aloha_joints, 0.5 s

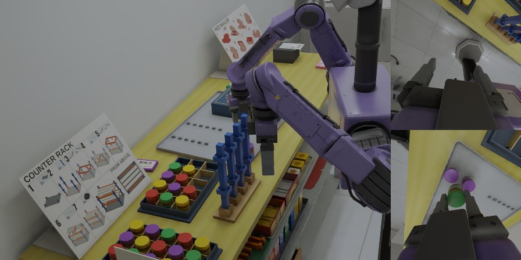R joints 161 -13 -9 123 34 -49 -112, 421 -267 125, 0 -1 -100, 97 25 -1, 42. L joints 169 71 52 120 6 -145 105, 331 302 347, 0 0 -100, -1 -100 0, 94. Torso joints 740. Base. Camera 327 1344 1035, 15 -86 -49, -99 -11 -11
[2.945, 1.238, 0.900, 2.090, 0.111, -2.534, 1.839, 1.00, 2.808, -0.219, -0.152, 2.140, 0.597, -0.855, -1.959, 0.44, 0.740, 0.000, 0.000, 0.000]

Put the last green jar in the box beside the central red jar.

[2.944, 1.237, 0.900, 2.089, 0.111, -2.534, 1.838, 1.00, 2.597, -0.208, 0.042, 1.704, 0.481, -1.043, -1.625, 0.34, 0.740, 0.000, 0.000, 0.000]
